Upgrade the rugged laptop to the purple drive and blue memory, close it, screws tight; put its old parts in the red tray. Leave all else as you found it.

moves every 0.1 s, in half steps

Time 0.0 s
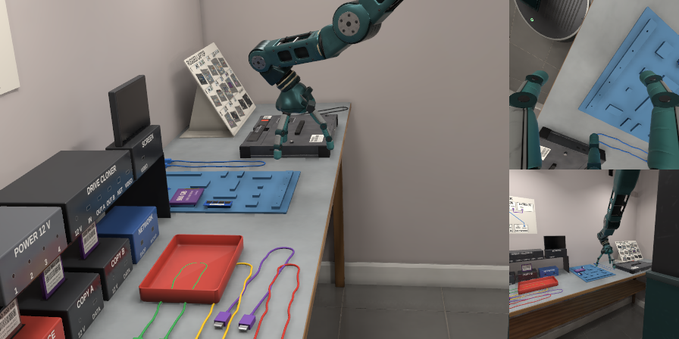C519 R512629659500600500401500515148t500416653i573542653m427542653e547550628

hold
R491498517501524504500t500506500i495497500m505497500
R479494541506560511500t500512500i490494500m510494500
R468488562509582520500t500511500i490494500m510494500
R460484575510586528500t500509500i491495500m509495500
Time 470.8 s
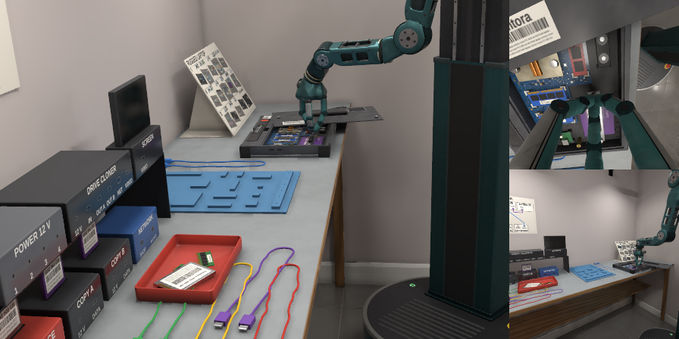C519 R531644758501600500572499430000t500493652i506503653m495503653e599572714

R500500502502480502500
hold
hold
R500508500
R500514500498506500500
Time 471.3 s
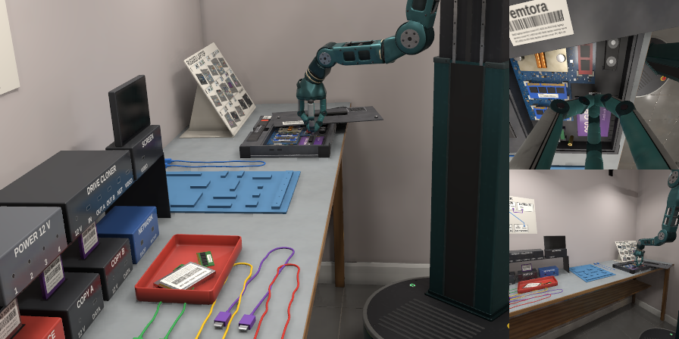C519 R531645758500600501578500437000t500493652i505503653m495503653e600573714

R500510498498532500500
R500510498500562500500
R500510498500580500500
R500510498500592498500
R500510498500600498500
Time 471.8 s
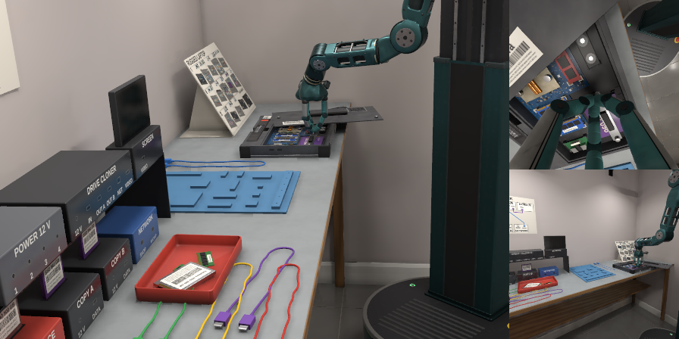C519 R531645758500600500540500408000t500493652i505503653m495503653e594571715

R500510498500604500500
R500510498500608500500
R498510498500608498500
R498510498500608498500
R498510500498608500500
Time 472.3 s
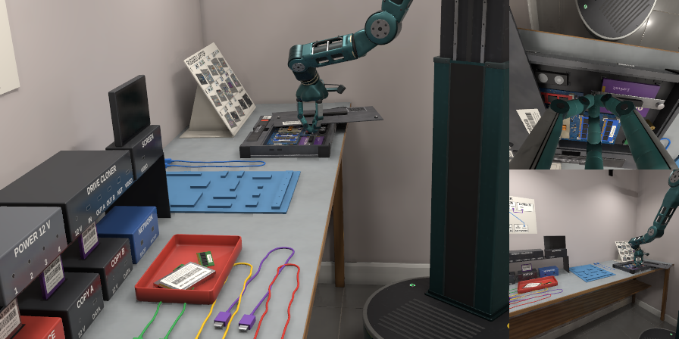C519 R531645758500600501445500416000t500493652i505503653m495503653e577564721

R498510500498608500500
R498510500500608498500
R498510500500608500500
R498510500500606502500
R498510500499606504500
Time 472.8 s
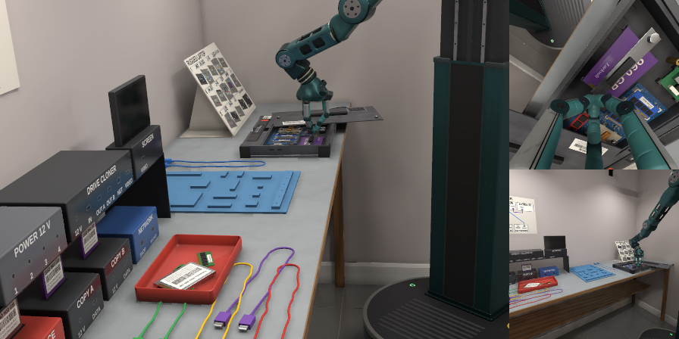C519 R531645758499600501401499511000t500493652i505503653m495503653e561550734

R498510500499608504500
R498510502500608502500
R498510502498608500500
R498510502496608497500
R500510502496608499500
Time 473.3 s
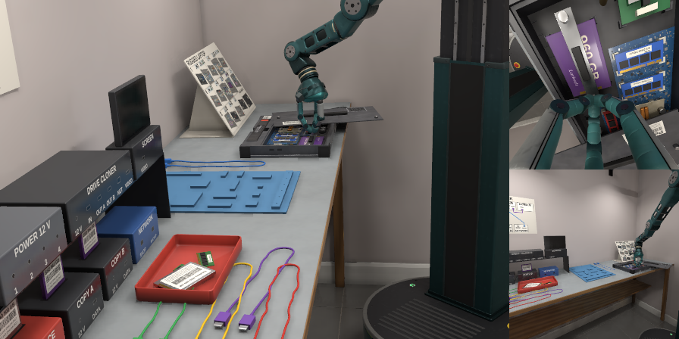C519 R531645758500600501457499590000t500493652i505503653m495503653e567551741

R500510502500608502500
R502510502500606500500
R502510500500606500500
R502510498500608502500
R503510496500608502500
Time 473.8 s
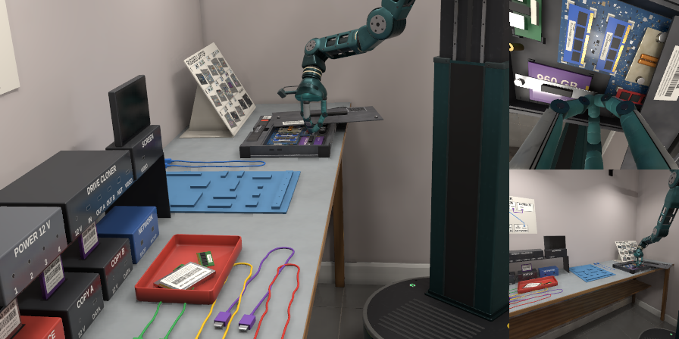C519 R531645758501600501553499585000t500493652i506503653m495503653e585565731

R501510496500606502500
R501510496500608502500
R501510496500608500500
R499510496500604500500
R499510496502594500500
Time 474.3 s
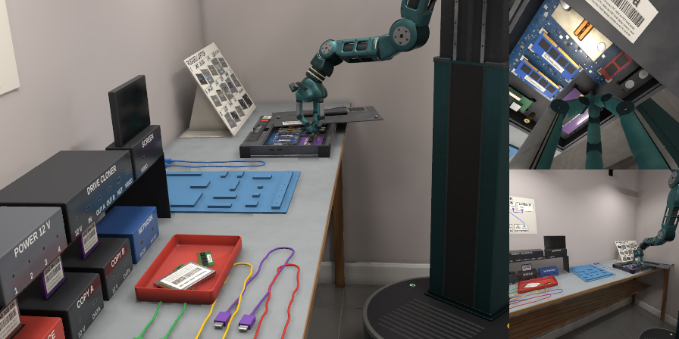C519 R531645758501600500599499511000t500493652i506503653m495503653e598572719

R499510496502584500500
R498510498502562502500
R496508497502528502500
R496508497500508500500
hold
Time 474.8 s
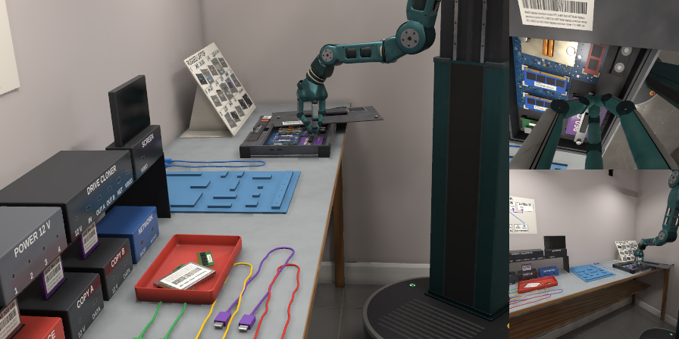C519 R531645758500600500591500458000t500493652i506503653m495503653e600573715

hold
hold
R498502498
R498496498500494500500
R498496500500466500500
R500496500500434500500
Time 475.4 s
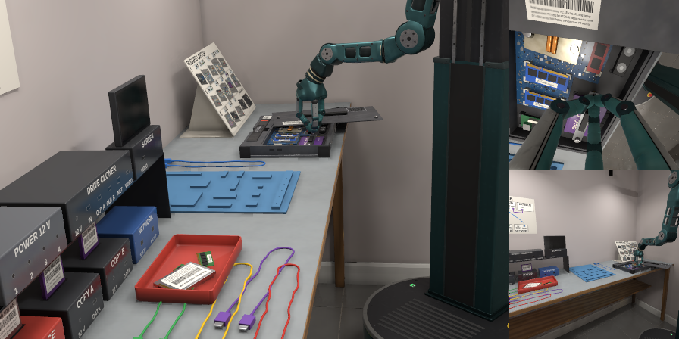C519 R531645758500600500595500468000t500493652i506503653m495503653e600573715

R502498500500416500500
R502500502500404500500
R497500504500396500500
R498500502500394500500
R498500502498394500500
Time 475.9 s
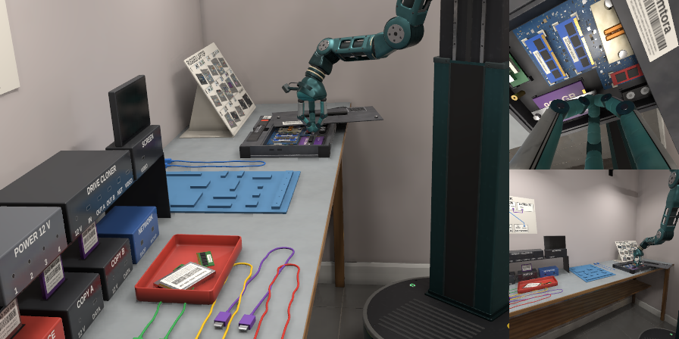C519 R531645758500600501584499555000t500493652i506503653m495503653e593570724

R498498502498394500500
R500498502500394498500
R502500500500394498500
R500500500498394498500
R498500500498394498500
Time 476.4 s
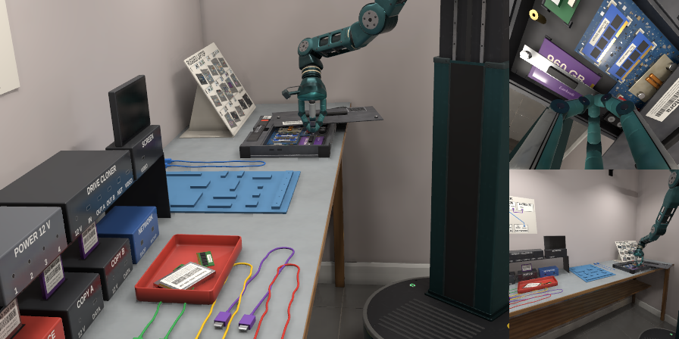C519 R531645758500600500498500600000t500493652i506503653m495503653e577559737

R500498500500394498500
R500498500502394500500
R500498498502394500500
R500498498502394500500
R500500498502394498500
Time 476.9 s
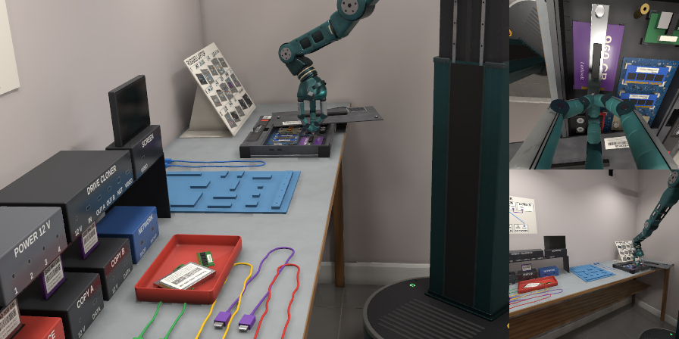C519 R531644758499600500414498552000t500493652i506503653m495503653e563550738

R500500498501394496500
R498500500500394498500
R498500500500396500500
R500502498500396500500
R502500498502394500500
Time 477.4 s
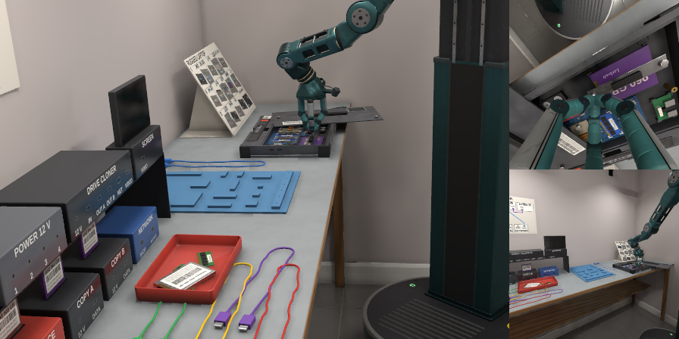C519 R530645758500600499410500456000t500493652i506503653m495503653e569559726

R502500498502394500500
R500502498502396500500
R500502500500396500500
R500500500500394500500
R502500500500394502500
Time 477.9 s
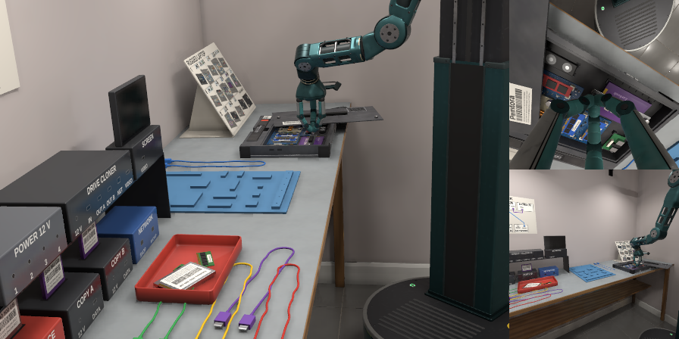C519 R530644758501600500490500401000t500493652i506503653m495503653e587569717

R502502498500394502500
R500500498500400502500
R500500500500408502500
R500500500500418502500
R500500502500446502500
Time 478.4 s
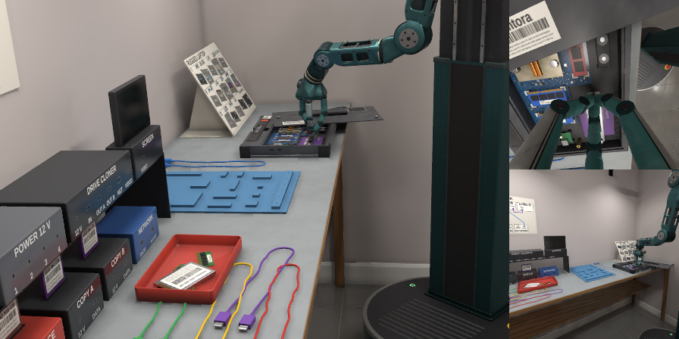C519 R531644758501600500567499426000t500493652i506503653m495503653e599572714

hold
hold
hold
R500508498
R500514498500506500500
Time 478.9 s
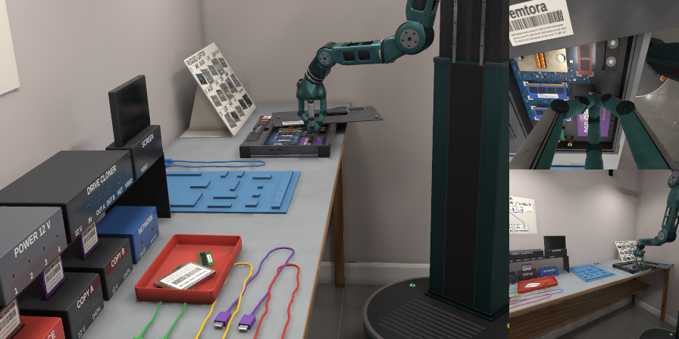C519 R531645758500600500578500437000t500493652i506503653m495503653e600573714

R500510500500532500500
R500510500498562500500t500512493i481489488m518490488
R500510500500580500500t500507496i487492492m513493493
R500510500500592498500t500506497i490494494m509495495
R500510500500600498500i489493493m510494494
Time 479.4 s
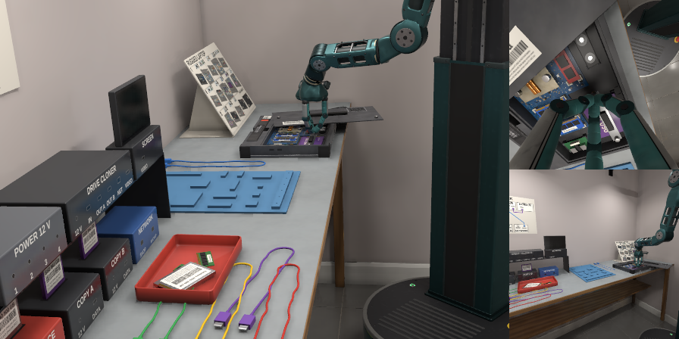C519 R531645758500600500531500405000t500492652i506504654m495503653e594571715

R500510500500606498500t500508496i487493492m511493493
R500510500500608498500t500509495i486492491m512493493
R500508500500608498500t500510495i485491491m513492493
R500508500500608498500t500511495i484491490m514492492
R500508500500606498500t500512494i483490489m516491491
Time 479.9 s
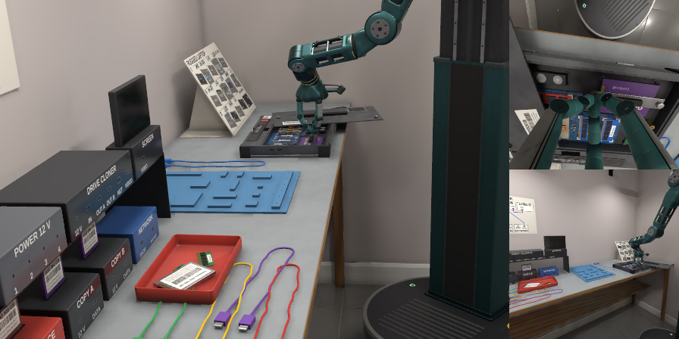C519 R531645758499600500437499422000t500492653i506504654m495503652e577564721

R500508500500606498500t500512493i482490488m516491490
R500508500498608498500t500513493i481489487m517490489
R500508500498608500500t500514492i480488486m518489488
R502508500500608502500t500515492i479488485m519489487
R504508499500608502500t500515491i478487484m520488486
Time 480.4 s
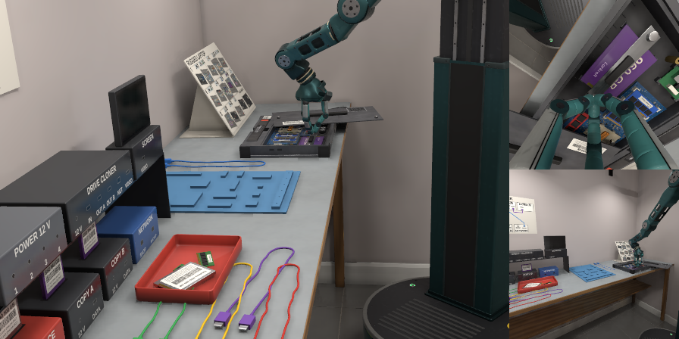C519 R530646758498600501401498511000t500492652i506504654m496503652e561550734

R506508499498608502500t500516490i476486483m522487485
R504506499498608502500
R502506498496606499500
R502506498494606497500
R502506498496606497500
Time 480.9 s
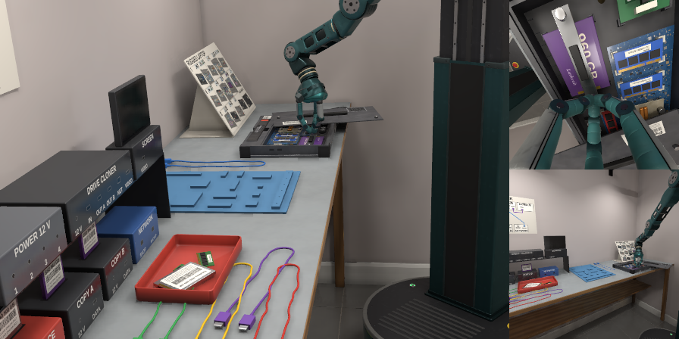C519 R530646758500600501456499590000t500493652i506503653m495503653e566550741

R503506496498604500500
R503506496500604502500
R501506496500606502500
R501506496500606502500
R501506496500608502500
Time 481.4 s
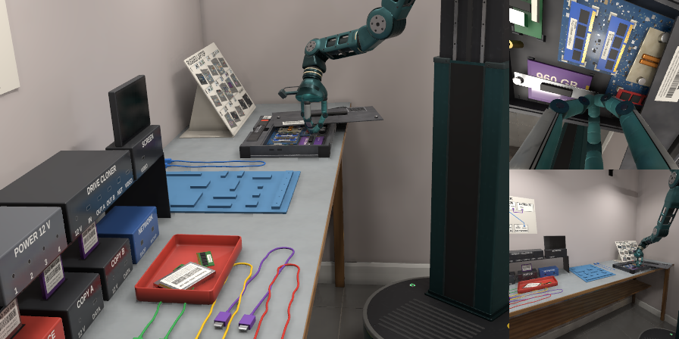C519 R531646758501600501542499591000t500493652i506503654m495503653e585565732

R499506496500608502500
R498506498500608502500
R498508498500606502500
R498506498500604502500
R498506498502594500500
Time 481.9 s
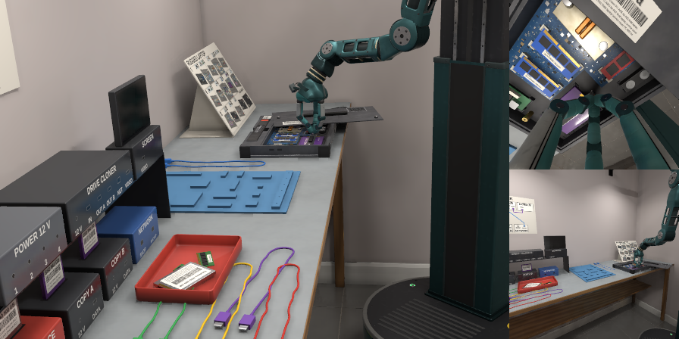C519 R531646758501600500600499503000t500493652i506503654m495503653e598572719

R496508499502584500500
R496506499502566502500
R496506499502534502500t500516491
R496506501
hold
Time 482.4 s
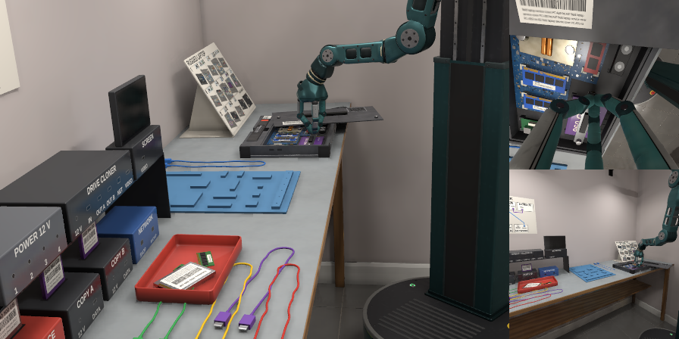C519 R531646758500600500591500458000t500493652i506503654m495503653e600573715

hold
R496498501
R496492501500494500500
R498494502500466500500
R500498500500436500500i478487483m522487484
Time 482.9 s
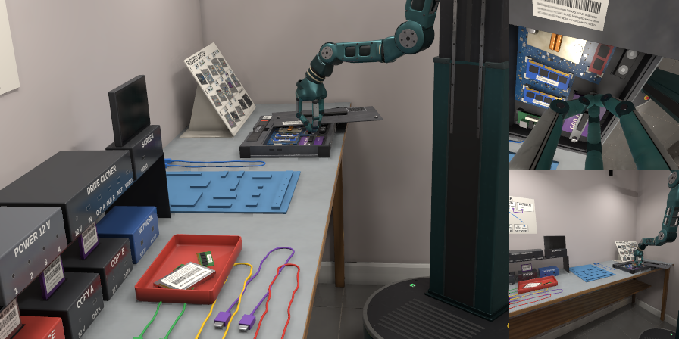C519 R531645758501600500597500475000t500493652i506503654m495503653e600573715

R502500500500416500500i477487483
R502498502500404500500
R500498502500396500500
R498500502498394500500
R498500502498394500500
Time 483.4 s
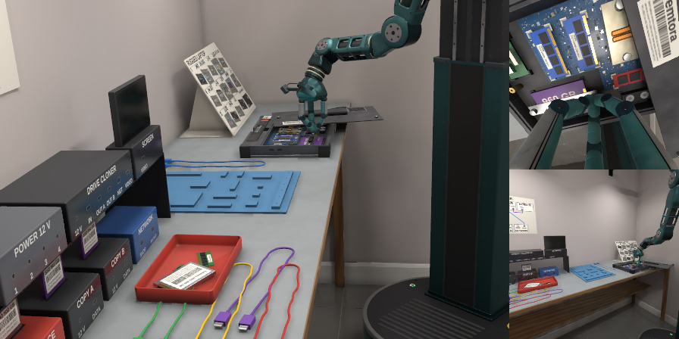C519 R531645758500600501584499555000t500493652i506503654m495503653e593569725

R498500502500394500500
R500500500500394498500
R500498500498394498500
R500498500498394498500
R500500500500394498500
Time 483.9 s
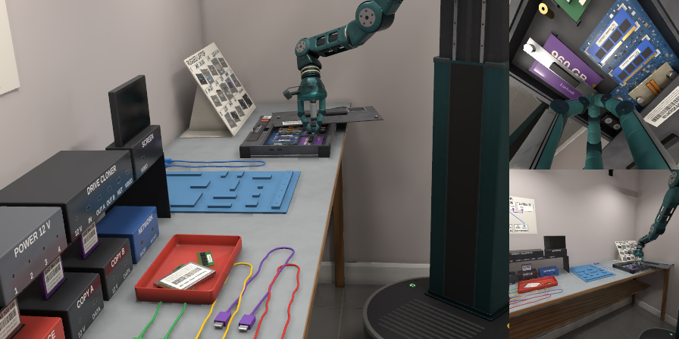C519 R531645758500600500488500599000t500493652i506503654m495503653e576559737

R500500500500394498500
R500498500502394500500
R500498500502394500500
R502500498502394500500
R498498498500394498500
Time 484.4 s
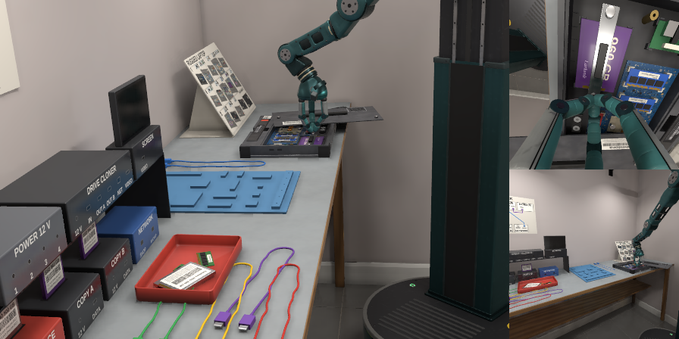C519 R531645758498600501414498552000t500493652i506503654m495503653e563550738

R500500498501396496500
R498500500500396498500
R500502498500394498500
R500500498502394500500
R500500498502394500500
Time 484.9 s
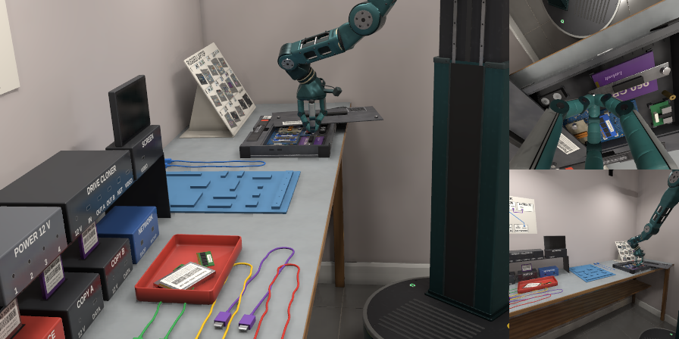C519 R531645758500600500415500447000t500493652i506503654m495503653e569559726

R502500498500394500500
R500500500500396500500
R500502500500396502500
R500502498500394502500
R502500498502394502500
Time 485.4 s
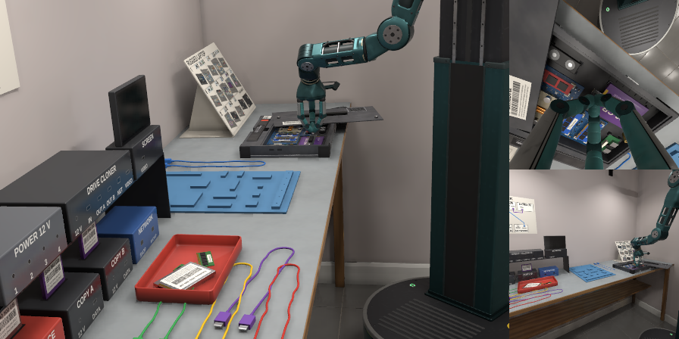C519 R531645758501600499490499401000t500493652i506503654m495503653e587569717

R502500500500394502500
R502500500500400502500
R500502500500410502500
R500502500500418502500
R500500502500446502500
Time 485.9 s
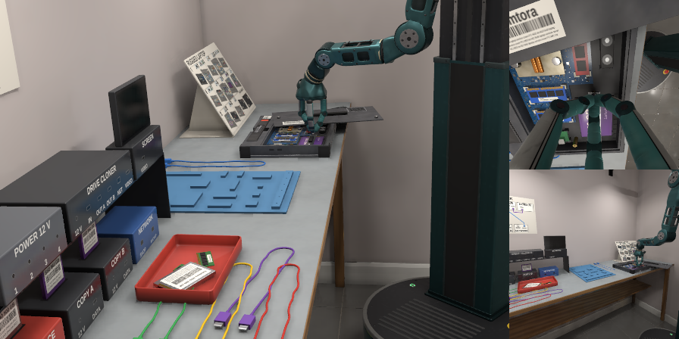C519 R531645758500600500575500434000t500493652i506503654m495503653e599572714

R500500502500478502500
R500500500500496500500
hold
hold
hold
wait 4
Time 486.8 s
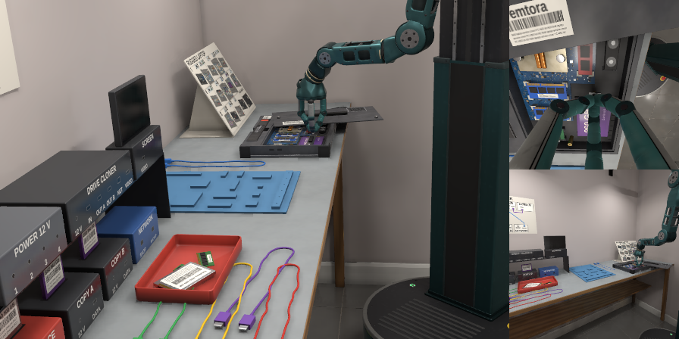C519 R531645758500600500578500437000t500493652i506503654m495503653e600573714

R500510500
R500518500500506500500
R500514500500534500500i476486483
R500514498500562500500m523487484
R500514500500580498500
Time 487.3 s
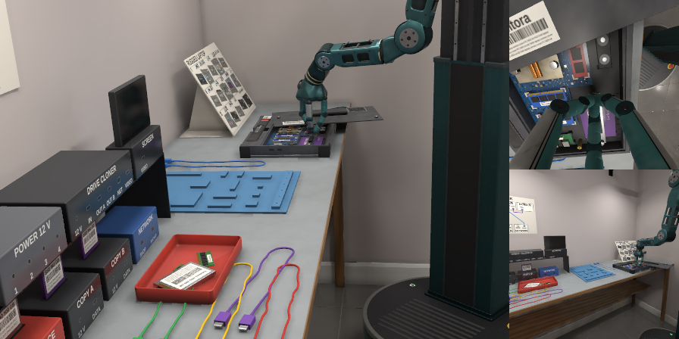C519 R531645758500600500561501420000t500493652i506503654m495503653e598572714

R500514500498592498500i476486482
R500514500500600500500
R498514500500604500500
R498514500500606498500
R498514500500608498500
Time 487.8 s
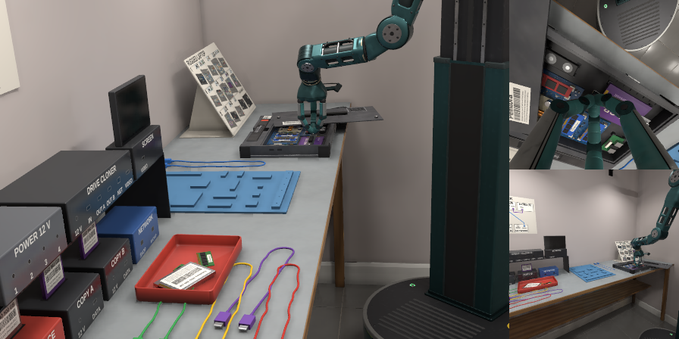C519 R531645758499600500483500401000t500493652i506504654m495503653e584568718

R498514500500608498500
R498514500500608498500
R498514500498604498500
R498514500498588500500
R498514500500576500500
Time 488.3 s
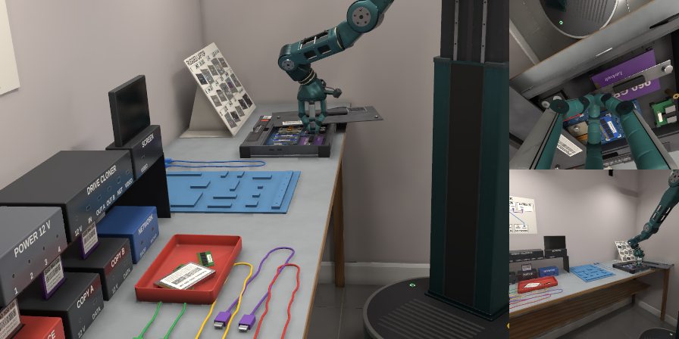C519 R531646758500600500406500466000t500493652i506504654m495503652e566556728

R498514500500578500500e440432549
R498512500501590504500e462448549
R500512500501602508500
R500512500499606506500
R500512500497606504500
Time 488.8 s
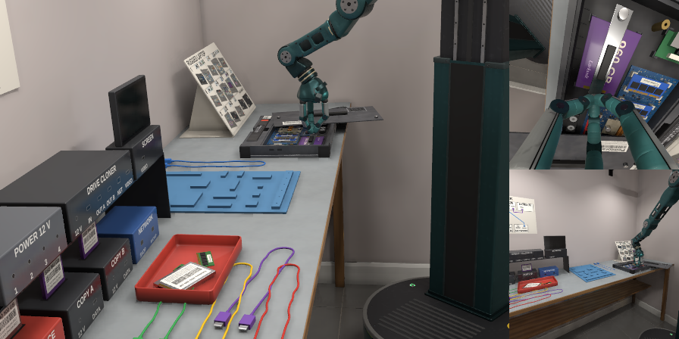C519 R531646758497600502413496549000t500493652i506503654m496503652e562549738

R500512500496608499500i477487483m521488485
R500512498495606495500t500515491i477487484m520488486
R500512498494596497500t500511494i482490489m515491491
R502512498496590501500t500506497i488493493m510494495
R503514496500592502500t500507497i489493493
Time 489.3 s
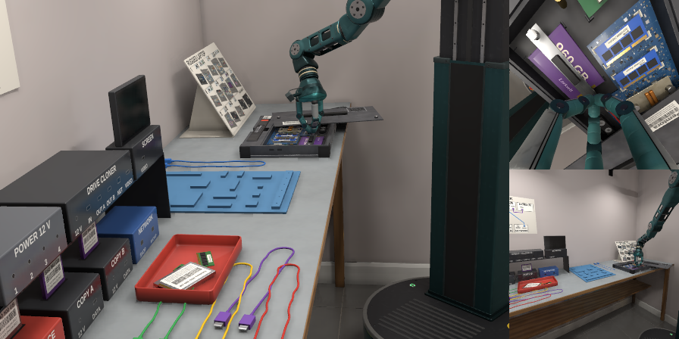C519 R530645759501600500488500599000t500492652i506504654m495503653e572555740

R503514494500600502500t500508496i487493492m511494494
R503514494500606502500t500509496i486492491m512493493
R503516494500608502500t500506497i490494494m509495495
R501516492500608502500t500507497i489494493m510494495
R501516492500608502500t500506497
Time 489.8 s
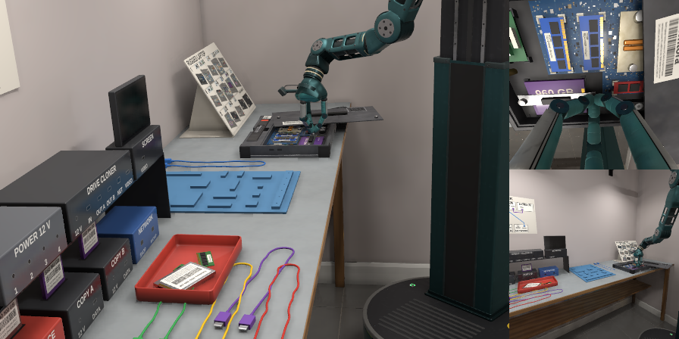C519 R531646759501600501576499565000t500492653i506504654m495503652e590568728

R499516492498608502500i490494494m509495496
R499516492500606502500t500507496i488493493m510494495
R499516492500598500500t500508496i487493492m511494494
R499516492500588500500t500509495i486492491m512493493
R497516493500576502500t500510495i485491491m513493493
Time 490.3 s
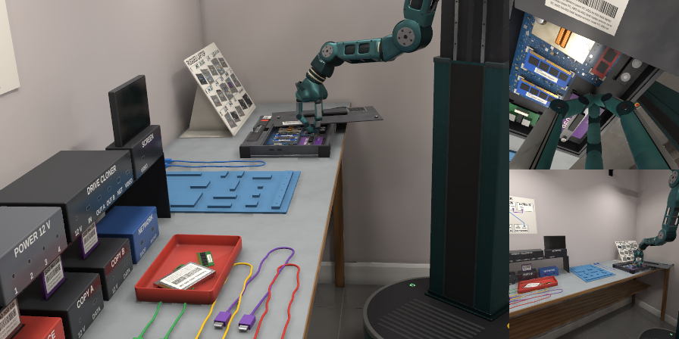C519 R531646759501600500597499477000t500492653i507504654m495503652e599572717

R495514495500546502500t500511494i484491489m514492492
Rt500512494i483490489m515492492
R497514495500504500500t500512493i482490487m516491490
Rt500513493i481489487m517490490
Rt500514492i480488486m518490488
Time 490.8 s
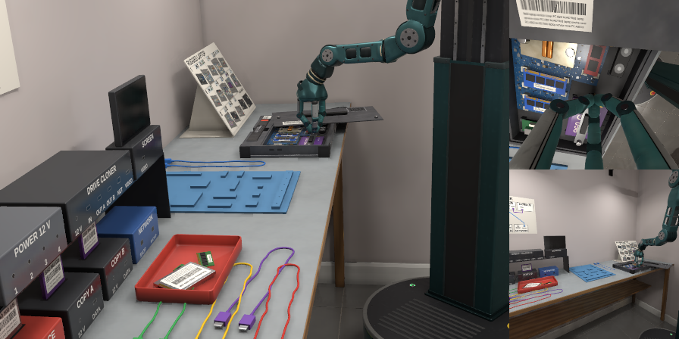C519 R531646758500600500591500458000t500492652i506504654m495503652e600572715

R496512497t500515492i479488485m519489488
R496504497t500515491i478487484m520489487
R497494495500494500500t500516491i477487483m521488486
R499494496500464498500m521488485
R500496500500434498500
R502498502500418500500
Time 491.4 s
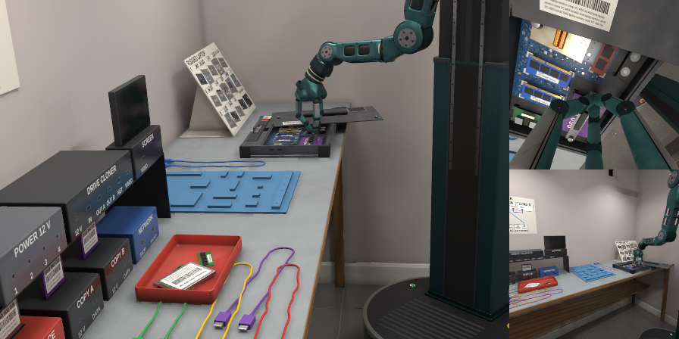C519 R531645758501600501598499482000t500493652i506503654m495503653e599572716

R500498502498404502500
R498498502498396502500
R498500502500394500500
R498500502500394500500
R500500502498394500500
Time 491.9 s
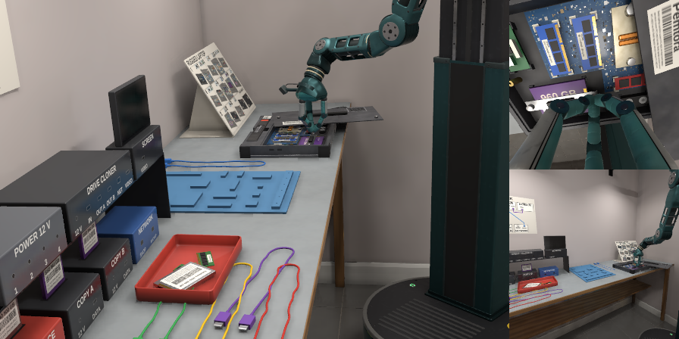C519 R531645758500600501578499563000t500493652i506503654m495503653e590568727

R502500502498394498500
R500500500500394498500
R500500500500394498500
R500500500500394498500
R500498500500394500500
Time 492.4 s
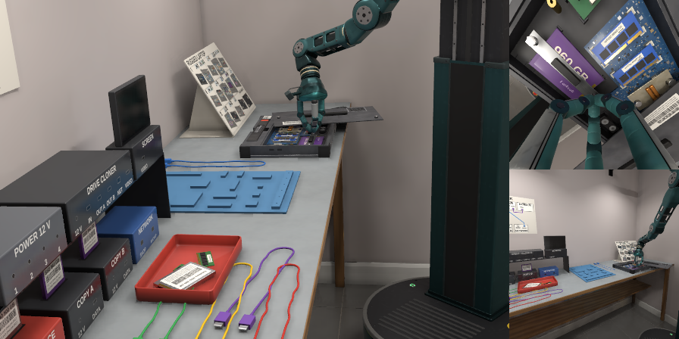C519 R531645758500600501478499598000t500493652i506503654m495503653e573556739

R500498498502394500500
R500498498504414501500
R500498498502456500500
hold
hold
